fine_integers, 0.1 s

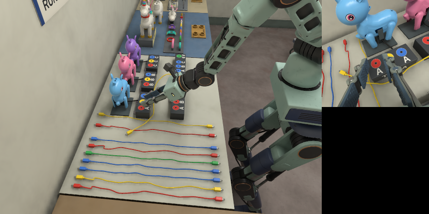R 605 106 93, 77 -7 -63, -9 -100 0, 34. Base. Camera 419 800 749, 13 -70 -70, -98 -19 1
60523,10604,9258,28022,-1269,13251,3394,0,0,0

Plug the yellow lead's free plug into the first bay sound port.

63219,14586,9058,29104,3019,13613,3395,-7,-3,-1
